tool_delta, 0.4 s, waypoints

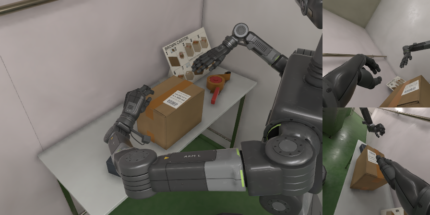R 231 678 1070, -19 98 -9, -87 -21 -45, 30, tips 56 104 74, 27 143 98, 4 153 102, -18 145 97, -40 123 85. L -57 627 829, 41 31 86, -15 95 -27, 13, tips 15 -33 124, 24 -60 125, 7 -61 125, -10 -40 66, -22 -39 59. Base. Camera 1705, -1 64 77, 100 2 0

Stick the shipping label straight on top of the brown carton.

R497491488497501501500t500500500i500502498m500500500r500499500l500500500 L499500500500500500499t502501500i500500500m501500500r500500500l500500500 B500500500
